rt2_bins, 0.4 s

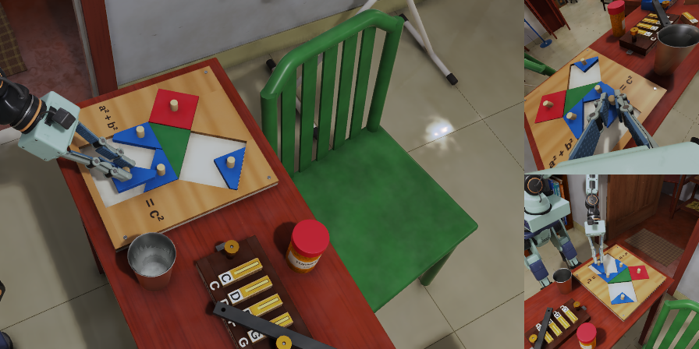R 482 -2 73, 57 -47 -67, -64 -77 -1, 14. Camera 307 -559 1057, 35 37 -86, 84 -53 11

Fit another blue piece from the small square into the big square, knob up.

0 109 128 116 128 128 128 255
